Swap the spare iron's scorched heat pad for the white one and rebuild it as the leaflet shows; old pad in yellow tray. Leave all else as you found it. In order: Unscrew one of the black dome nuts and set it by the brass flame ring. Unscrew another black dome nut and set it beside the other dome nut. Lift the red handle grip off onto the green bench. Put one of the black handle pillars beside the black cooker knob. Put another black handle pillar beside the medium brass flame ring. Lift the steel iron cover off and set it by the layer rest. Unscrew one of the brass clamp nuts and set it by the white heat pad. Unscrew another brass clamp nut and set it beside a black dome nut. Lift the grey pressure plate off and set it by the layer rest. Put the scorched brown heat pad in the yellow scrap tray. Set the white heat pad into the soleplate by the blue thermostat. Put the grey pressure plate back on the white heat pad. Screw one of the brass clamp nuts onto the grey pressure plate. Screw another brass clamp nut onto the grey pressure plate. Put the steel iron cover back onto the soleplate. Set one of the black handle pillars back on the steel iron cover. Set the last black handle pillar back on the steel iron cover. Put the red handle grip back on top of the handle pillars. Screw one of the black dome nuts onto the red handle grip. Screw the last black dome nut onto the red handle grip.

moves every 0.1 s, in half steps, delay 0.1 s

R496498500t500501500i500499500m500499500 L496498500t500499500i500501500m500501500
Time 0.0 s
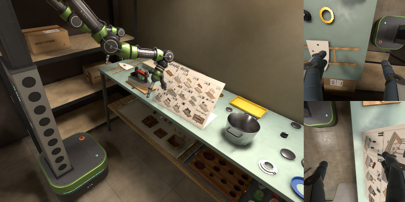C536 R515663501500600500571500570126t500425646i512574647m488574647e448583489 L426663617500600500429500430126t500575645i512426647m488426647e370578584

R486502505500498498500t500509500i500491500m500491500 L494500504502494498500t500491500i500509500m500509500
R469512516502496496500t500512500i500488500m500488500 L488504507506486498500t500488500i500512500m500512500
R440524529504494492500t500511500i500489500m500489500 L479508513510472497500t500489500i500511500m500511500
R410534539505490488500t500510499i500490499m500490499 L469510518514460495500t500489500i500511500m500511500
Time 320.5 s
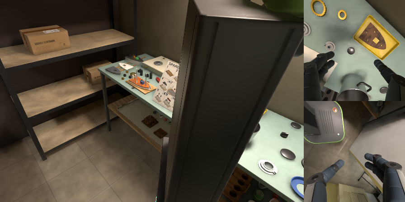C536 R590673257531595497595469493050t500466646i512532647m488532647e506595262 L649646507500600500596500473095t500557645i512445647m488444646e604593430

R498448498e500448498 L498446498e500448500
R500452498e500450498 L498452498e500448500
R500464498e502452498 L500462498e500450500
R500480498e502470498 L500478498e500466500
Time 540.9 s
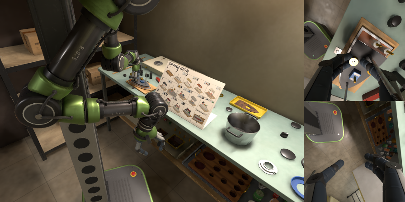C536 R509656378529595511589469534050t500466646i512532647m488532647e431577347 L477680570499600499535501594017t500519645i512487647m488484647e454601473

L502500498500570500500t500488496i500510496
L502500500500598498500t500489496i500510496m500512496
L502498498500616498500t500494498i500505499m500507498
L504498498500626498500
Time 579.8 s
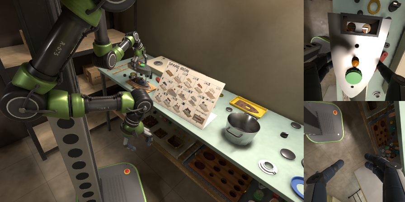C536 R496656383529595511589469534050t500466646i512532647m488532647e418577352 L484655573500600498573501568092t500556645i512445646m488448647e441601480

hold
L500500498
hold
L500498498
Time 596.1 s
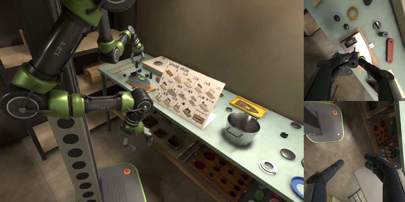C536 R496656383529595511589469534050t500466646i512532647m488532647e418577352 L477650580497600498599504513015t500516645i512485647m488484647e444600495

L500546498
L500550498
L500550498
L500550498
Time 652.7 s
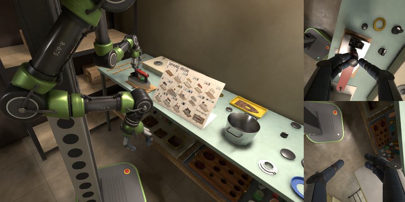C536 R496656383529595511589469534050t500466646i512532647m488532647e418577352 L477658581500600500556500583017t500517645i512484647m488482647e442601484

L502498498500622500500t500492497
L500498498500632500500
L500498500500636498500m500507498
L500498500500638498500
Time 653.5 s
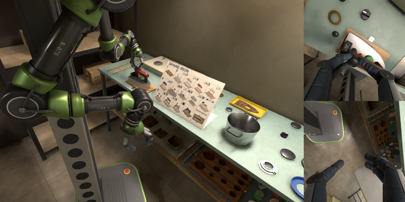C536 R496656383529595511589469534050t500466646i512532647m488532647e418577352 L477658580501600501587500450016t500517645i512485646m488483647e446598505

L498498502500456500500t500503500i500497500m500498500
L498498502500404502500m500497500
L498500500500374502500m500498500
L500498498500364500500
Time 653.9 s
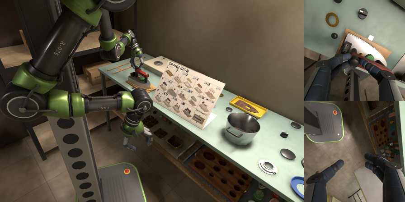C536 R496656384529595511589469534050t500466646i512532647m488532647e418577352 L477658581500600500597500475021t500521645i512483646m488481647e445599499

L500498498502362500500i500498500m500499500
L500498500502362500500i500498500
L500500500502368500500
L500498500504378500500t500497501i500503501m500505500
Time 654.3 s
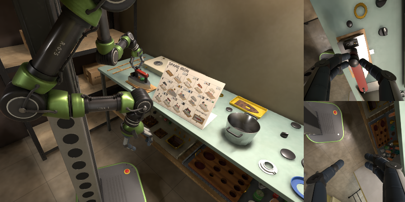C536 R496656383529595511589469534050t500466646i512532647m488532647e418577352 L477658581499600499584501554023t500520645i512481646m488480647e443601487

L502498500504418498500m500506500
L502498500504458498500t500496500i500504500
Lt500495500i500506500m500500499
L500500500500506500500t500499500i500502500m500503499
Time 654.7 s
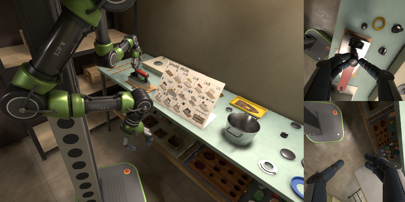C536 R496656383529595511589469534050t500466646i512532647m488532647e418577352 L477658581500600501551499586018t500518646i512483647m488482648e442601483

L502500500500542502500t500494498i500505498m500507498
L502500498498582502500t500490495i500509496m500512496
L502500498500614500500t500490496m500510497
L500498498500630498500t500490496m500510497
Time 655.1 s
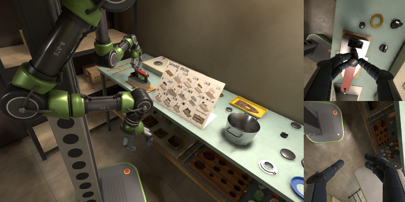C536 R496656383529595511589469534050t500466646i512532647m488532647e418577352 L477658581499600500574501568015t500517645i512485647m488483647e443601486

L500498500500636498500
L500498500500638498500t500489496i500508497
L500498500500638498500t500488496i500509497m500510497
L498498500500634498500t500486495i500510497m500512496
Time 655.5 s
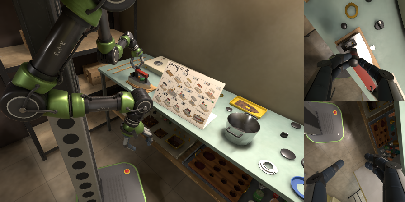C536 R496656383529595511589469534050t500466646i512532647m488532647e418577352 L477658580500600501600500493015t500517645i512485646m488484647e445599498

L500498500498600500500t500486494i500510496
L500498500498554500500
hold
hold
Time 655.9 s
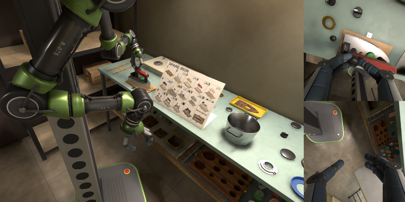C536 R496656384529595511589469534050t500466646i512532647m488532647e418577352 L477658580501600500582499443014t500516645i512486646m488484647e446598506

hold
L498498500t500488495i500508497m500510496
L498498500500494500500t500495498i500503499m500504499
L498498500502456500500t500501500i500499500m500499500
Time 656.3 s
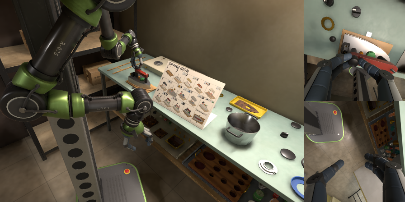C536 R496656383529595511589469534050t500466646i512532647m488532647e418577352 L477658580501600500582499443015t500517645i512486646m488484647e446598506

L498498500502410502500t500502500i500498500m500498500
L498498500500378500500t500502500i500496500m500497500
L500498498500366500500t500502500m500497500
L500498498500362498500i500497500
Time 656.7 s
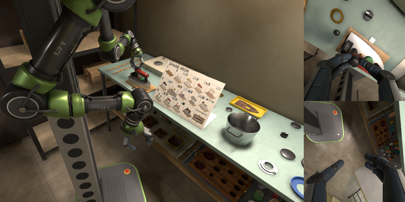C536 R496656383529595511589469534050t500466646i512532647m488532647e418577352 L477658581500600500600500491021t500520645i512483646m488482647e444600496

L500498498502362500500
L500500498502366500500i500498500m500499500
L500500500502374500500t500498500i500502500m500504499
L502498500504410498500t500495500i500504500m500506499
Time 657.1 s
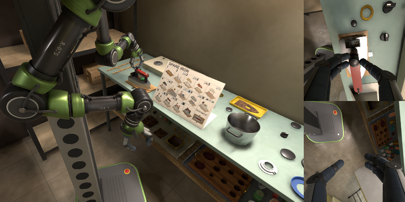C536 R496656383529595511589469534050t500466646i512532647m488532647e418577352 L477658580499600499574501567023t500521645i512481646m488480647e443601485

L502498500504452498500m500506500
Lt500495500i500504500m500501500
L502500500500500500500t500499499i500501500m500502499
L500500500498534500500t500494497i500504498m500506497
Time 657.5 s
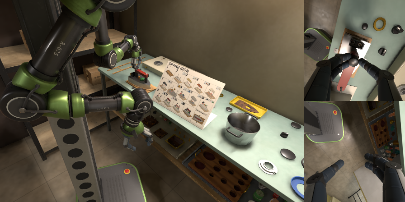C536 R496656383529595511589469534050t500466646i512532647m488532647e418577352 L477658581500600501551499586018t500518646i512484647m488482647e442601483

L500500498498574502500t500490496i500507497m500510496
L500500498500610500500m500509497
L502498498500628500500i500507498
L500498498500634498500t500488496i500507498m500509498
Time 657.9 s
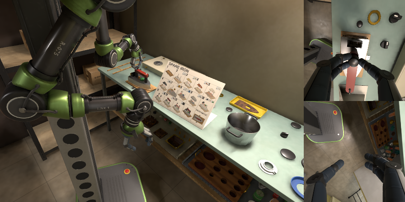C536 R496656383529595511589469534050t500466646i512532647m488532647e418577352 L477658580499600500583501556016t500517645i512485646m488483646e443601488

L500498498500638498500t500487495i500508497m500510497
L500498498500638498500i500509497
L500498498498638498500
L500498498498608498500t500494498i500504499m500505499
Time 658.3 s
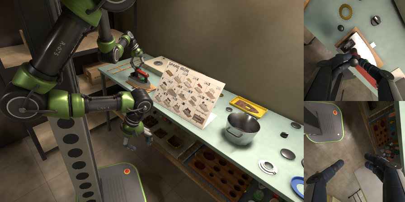C536 R496656383529595511589469534050t500466646i512532647m488532647e418577352 L477658580500600501597501477015t500517645i512486646m488483647e445599500

L498498498498564500500t500501500i500499500m500499500
L498498500498498500500t500502500i500498500m500498500
L500498500500434502500t500503500i500497500m500497500
L500498500500388500500
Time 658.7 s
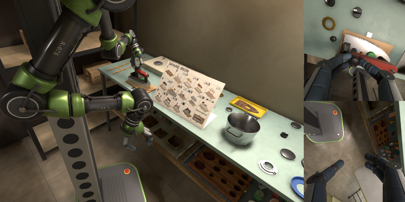C536 R496656384529595511589469534050t500466646i512532647m488532647e418577352 L477658580501600501584500445018t500519645i512484646m488482647e446598505

L500498498500368500500
L498498498500362498500
L500498498502362500500
L500498500502366500500i500498500
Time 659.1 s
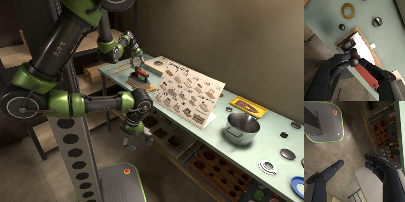C536 R496656383529595511589469534050t500466646i512532647m488532647e418577352 L477658580500600500597501524022t500521645i512482646m488480647e443601490

L500498500502370500500
L500498500504392498500t500496500i500504500m500506499
L502498500504434498500t500501500i500504500
Lt500501500
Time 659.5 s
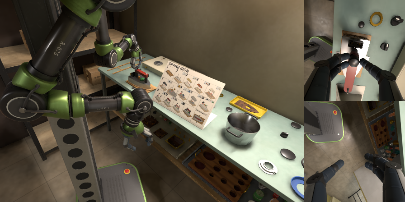C536 R496656383529595511589469534050t500466646i512532647m488532647e418577352 L477658581500600500556500583020t500519645i512482646m488481647e442601483

L502498500500494500500i500504500m500499500
L500500500500518500500t500495499i500503499m500503499
L500500500500558500500t500489497i500506498m500507498
L500500498500596500500t500485495i500510496m500512496
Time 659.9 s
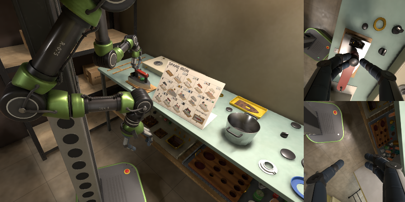C536 R496656383529595511589469534050t500466646i512532647m488532647e418577352 L477658580500600500556500583018t500519645i512484647m488483647e442601483

L502500500500622500500
L502498500500634500500t500487495i500510496
L500498498500638498500t500489496i500508497m500509497
L500498498500638498500t500488496i500509497m500510497
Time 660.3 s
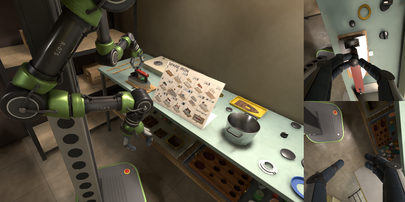C536 R496656383529595511589469534050t500466646i512532647m488532647e418577352 L477658580499600501596501527015t500517645i512486646m488484646e444600492

L500498498498638498500
L500498498498624500500t500492497i500506498m500507498
L500498498498584500500t500498499i500501499m500502499
L500498500498528500500t500501500i500499500m500499500
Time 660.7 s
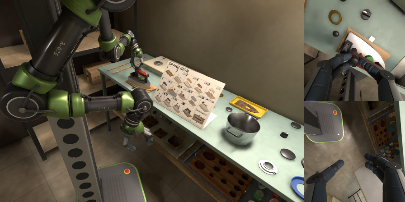C536 R496656383529595511589469534050t500466646i512532647m488532647e418577352 L477658580500600501587500451015t500517645i512485646m488484646e446598504

L500498500498458500500t500502500i500498500m500498500
L500498500498404500500t500502500i500498500m500498500
L500498498500372500500
L500498498500364500500
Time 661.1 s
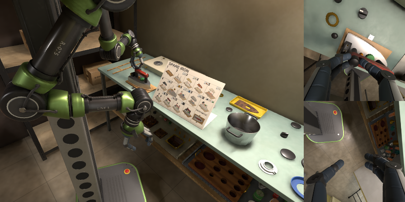C536 R496656384529595511589469534050t500466646i512532647m488532647e418577352 L477658580500600500597500475021t500520645i512484646m488482647e445599498

L500498498502362500500
L498500500502364500500t500499500
L500500500502368500500
L500498500502378498500t500497501i500503501m500504500
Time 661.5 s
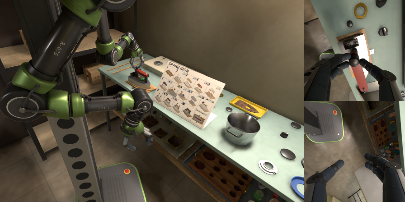C536 R496656383529595511589469534050t500466646i512532647m488532647e418577352 L477658580499600499584501554021t500520645i512483646m488481647e443601486

L502498500504416498500t500501500i500504500m500505500
Lm500502500
Lt500499500i500501500
L502498500500506500500t500493498i500504498m500506498
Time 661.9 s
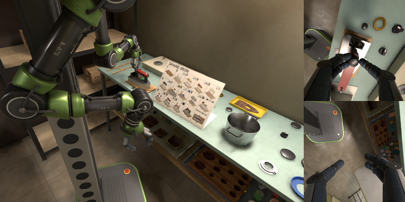C536 R496656383529595511589469534050t500466646i512532647m488532647e418577352 L477658581500600501551500586020t500520645i512485647m488482647e442601483

L502500498498542500500t500487496i500508497m500510496
L502500498498582500500t500486495i500511496m500512496
L502498498500614500500t500491497i500508497m500509497
L500498498500630500500i500507498m500507498
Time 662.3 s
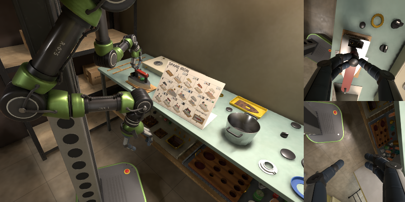C536 R496656383529595511589469534050t500466646i512532647m488532647e418577352 L477658580499600500567500574016t500517645i512486646m488483647e443601484

L500498498500636498500
L500498498500638498500
L500498498500638498500i500507497m500508497
L500498498500634498500t500490497i500508497
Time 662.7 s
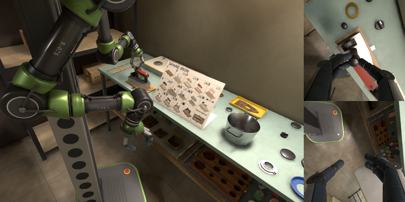C536 R496656384529595511589469534050t500466646i512532647m488532647e418577352 L477658580500600501600500493016t500517645i512486646m488483647e445599498

L500498498498600498500t500489496i500509497m500509497
Lt500488495i500509496m500510496
hold
L500498498500504502500
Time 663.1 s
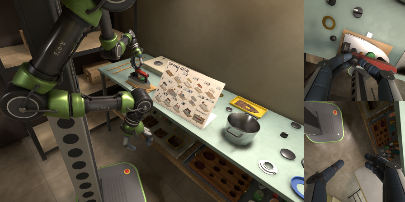C536 R496656384529595511589469534050t500466646i512532647m488532647e418577352 L477658580501600500583499444015t500517645i512486646m488483646e446598505

hold
hold
Lt500490496i500508497m500509497
L498496498500494500500t500496499i500503499m500504499
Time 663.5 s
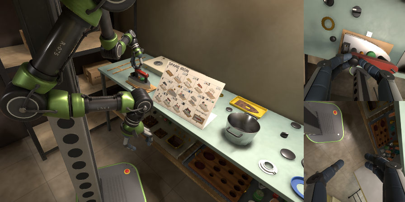C536 R496656384529595511589469534050t500466646i512532647m488532647e418577352 L477658580500600500582500442015t500517644i512486646m488484646e446598506

L498498500500456500500t500501500i500499500m500499500
L498498500502410500500t500502500i500498500m500498500
L500498498502376500500t500502500i500497500m500498500
L500498498502364498500
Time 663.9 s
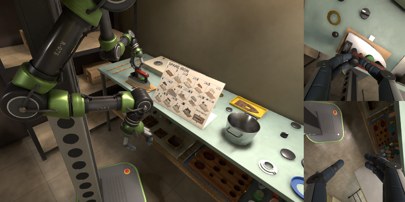C536 R496656384529595511589469534050t500466646i512532647m488532647e418577352 L477658580499600500596501471019t500520645i512485646m488482647e445599502

L500498498500362498500
L498498498502364498500
L500498500502368500500t500499500i500498500m500499500
L500498500502374500500t500501501i500501501m500503500
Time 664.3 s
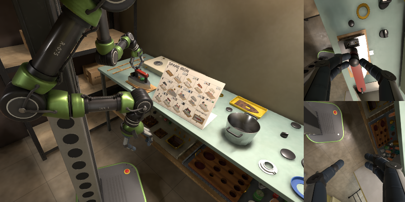C536 R496656383529595511589469534050t500466646i512532647m488532647e418577352 L477658580499600500581501559022t500521645i512483646m488481647e443601486

L502498500502408498500i500504501m500505500
L502498500502450498500
L502500500502484500500i500505500m500500499
L500500500500500500500t500497499i500502499m500502499
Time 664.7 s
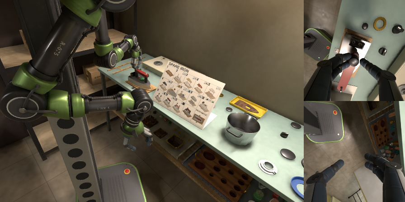C536 R496656383529595511589469534050t500466646i512532647m488532647e418577352 L477658580500600500550500586021t500521646i512484647m488483647e442601483

L500500500500534500500t500493498i500505498m500506498
L500500498500576500500t500489496i500508496m500510497
L502500500500610500500
L502498500500628500500t500490496i500508497
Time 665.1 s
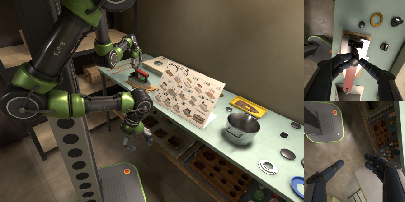C536 R496656383529595511589469534050t500466646i512532647m488532647e418577352 L477658580499600500571500570016t500518645i512486646m488484646e442601484

L502498500500634498500
L502498498500638498500
L500498498500638498500i500508497m500508497
L500498498500636498500
